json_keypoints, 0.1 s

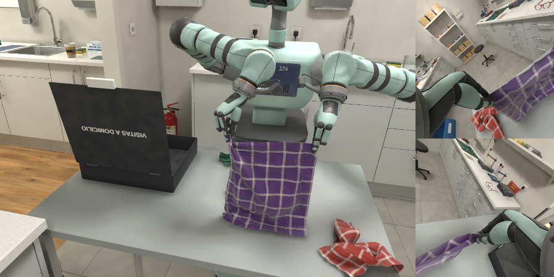R 579 -100 253, 12 8 -99, 53 -85 0, 0, tips 13 35 106, 15 43 106, 6 37 54. L 584 113 253, 0 -14 -99, -100 0 0, 0, tips 12 -32 105, 14 -45 106, 5 -37 54. Base. Camera 1310 -9 598, -89 -18 -43, -20 98 1
{"right": {"points": [564.9, -109.5, 371.4, 574.0, -91.6, 252.7, 584.6, -108.5, 252.6], "thumb": [12.6, 35.3, 105.6], "index": [15.2, 42.9, 105.5], "middle": [5.6, 37.1, 53.9]}, "left": {"points": [583.8, 129.5, 372.0, 574.1, 112.8, 253.2, 594.1, 112.8, 253.2], "thumb": [12.4, -32.4, 105.4], "index": [13.6, -45.1, 106.0], "middle": [5.5, -37.0, 54.2]}, "base": [0.0, 0.0, 0.000]}

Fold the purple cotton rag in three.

{"right": {"points": [553.8, -109.2, 359.2, 560.7, -91.8, 240.2, 571.3, -108.8, 240.0], "thumb": [13.4, 47.0, 101.8], "index": [15.6, 34.6, 101.9], "middle": [5.6, 37.0, 53.9]}, "left": {"points": [571.6, 129.6, 359.5, 559.5, 113.3, 240.8, 579.6, 113.3, 240.4], "thumb": [13.3, -43.9, 101.7], "index": [15.5, -34.1, 102.3], "middle": [5.4, -37.0, 54.5]}, "base": [0.1, 0.0, 0.000]}
